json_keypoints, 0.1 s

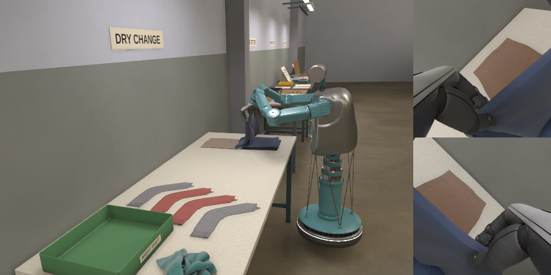R 613 -97 1020, -8 0 -100, 100 0 -8, 3, tips 14 32 125, 22 49 125, 1 50 126. L 611 88 1019, -8 0 -100, -100 0 8, 4, tips 14 -32 125, 21 -50 126, 3 -51 125. Base. Camera 28 2384 1539, 36 -90 -26, -93 -36 -5
{"right": {"points": [623.7, -96.9, 1139.5, 602.0, -97.1, 1020.9, 625.0, -97.0, 1018.9], "thumb": [13.8, 31.8, 125.1], "index": [21.8, 49.4, 125.4], "middle": [1.4, 50.2, 125.8]}, "left": {"points": [620.5, 87.2, 1138.8, 599.2, 87.5, 1020.1, 622.6, 87.6, 1018.2], "thumb": [14.4, -32.3, 125.2], "index": [21.0, -50.2, 125.6], "middle": [3.3, -51.5, 125.3]}, "base": [0.0, 0.0, 0.000]}

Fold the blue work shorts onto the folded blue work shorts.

{"right": {"points": [620.9, -97.3, 1137.5, 600.4, -97.5, 1018.9, 620.3, -97.4, 1017.1], "thumb": [18.1, 65.2, 111.3], "index": [18.2, 28.1, 114.6], "middle": [4.6, 39.6, 120.1]}, "left": {"points": [618.6, 87.0, 1135.3, 598.6, 87.3, 1016.6, 618.6, 87.4, 1014.9], "thumb": [18.5, -66.0, 111.1], "index": [18.8, -28.8, 115.3], "middle": [5.2, -41.6, 120.5]}, "base": [-0.2, 0.0, 0.000]}
